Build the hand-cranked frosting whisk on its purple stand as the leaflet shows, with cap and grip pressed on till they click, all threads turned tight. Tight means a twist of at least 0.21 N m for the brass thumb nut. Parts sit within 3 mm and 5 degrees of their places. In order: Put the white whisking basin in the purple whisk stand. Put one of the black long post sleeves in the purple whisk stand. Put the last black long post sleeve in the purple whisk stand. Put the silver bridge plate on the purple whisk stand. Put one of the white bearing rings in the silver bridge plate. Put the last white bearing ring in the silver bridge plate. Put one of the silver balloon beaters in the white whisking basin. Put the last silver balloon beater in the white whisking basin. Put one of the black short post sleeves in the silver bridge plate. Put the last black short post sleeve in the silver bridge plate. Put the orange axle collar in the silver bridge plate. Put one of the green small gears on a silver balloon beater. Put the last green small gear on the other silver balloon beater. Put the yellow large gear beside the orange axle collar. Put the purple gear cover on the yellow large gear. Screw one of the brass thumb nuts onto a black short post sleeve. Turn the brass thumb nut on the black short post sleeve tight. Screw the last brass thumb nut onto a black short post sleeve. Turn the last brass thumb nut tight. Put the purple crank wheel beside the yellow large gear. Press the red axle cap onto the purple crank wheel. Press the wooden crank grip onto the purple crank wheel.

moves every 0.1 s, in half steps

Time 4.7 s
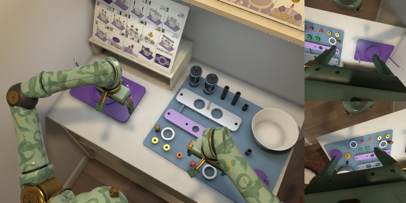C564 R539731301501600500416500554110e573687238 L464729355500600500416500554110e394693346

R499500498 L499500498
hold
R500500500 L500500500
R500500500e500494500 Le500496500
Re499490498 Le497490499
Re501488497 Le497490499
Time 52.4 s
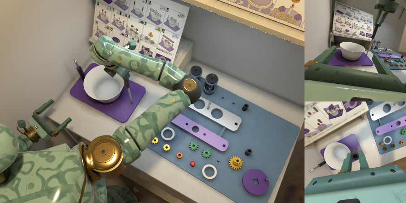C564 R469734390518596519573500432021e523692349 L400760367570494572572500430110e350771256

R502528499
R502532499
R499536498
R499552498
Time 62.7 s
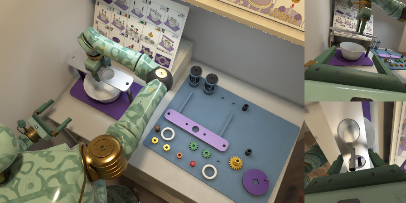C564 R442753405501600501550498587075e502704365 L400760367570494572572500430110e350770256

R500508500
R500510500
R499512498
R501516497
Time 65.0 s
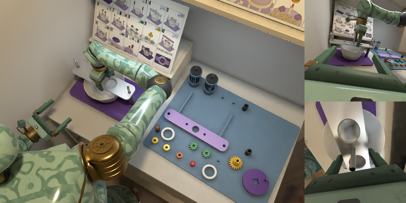C564 R442772405501600501550498586088e501714363 L400760367570494572572500430110e350770256

hold
hold
R502496499
R504478498
R512460492
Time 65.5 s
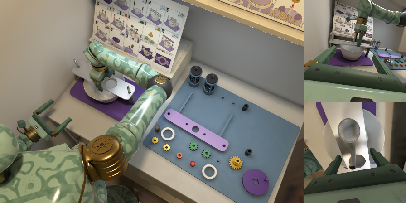C564 R443770405501600501550499587088e502713363 L400760367570494572572500430110e350771256

R539462475
R566472459
R582484449
R586492444497500499488
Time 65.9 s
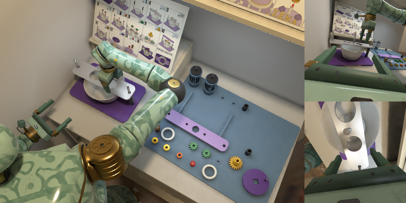C564 R453764399500600502550498586088e514708355 L400760367570494571572500430110e350770256

R585498442
R586502440
R585508438
R583512439
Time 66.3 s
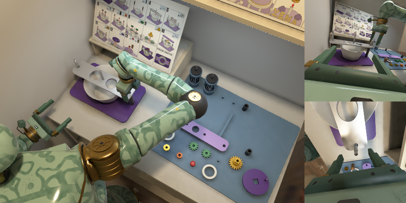C564 R474764384501600501550499587076e530702339 L400760367570494571572500430110e350770256

R582516437
R580518436
R580520436
R578520437
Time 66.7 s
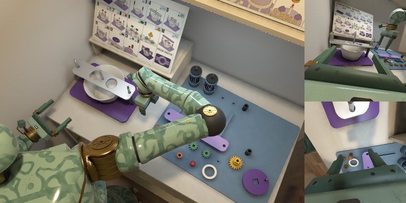C564 R492769370501600501550499587076e539690321 L400760367570494571572500430110e350770256

R576520434499500498500
R575520432
R575518432
R575518432500502500500e499458433
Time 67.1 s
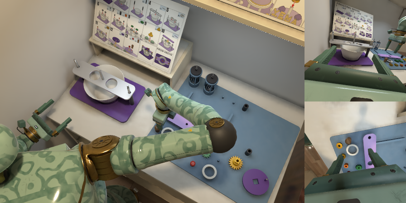C564 R509773356501600501550499587076e541678305 L400760367570494571572500430110e350770256

R571520429
R571522427
R571522427
R569522428499500498500
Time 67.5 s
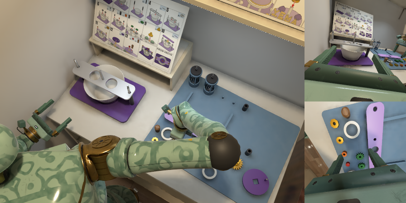C564 R525778340501600501550499586076e539670293 L400760367570494571572500430110e350770256

R566524427e491484462
R565526426e492492463
R564526424e493494470
R562528425e496498475
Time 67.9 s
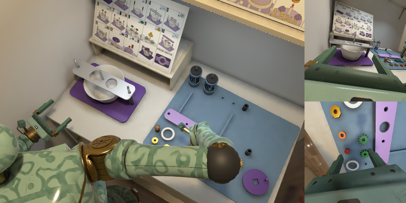C564 R539784323502600500550499586076e538667285 L400760367570494571572500430110e350771256

R558526429e498506479
R549524438
R535518455
R524510472
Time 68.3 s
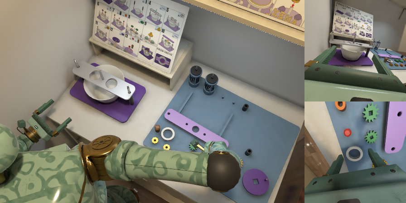C564 R550790310501600500550499586076e537669281 L400760367570494571572500430110e350771256

R511504487
hold
hold
hold
hold
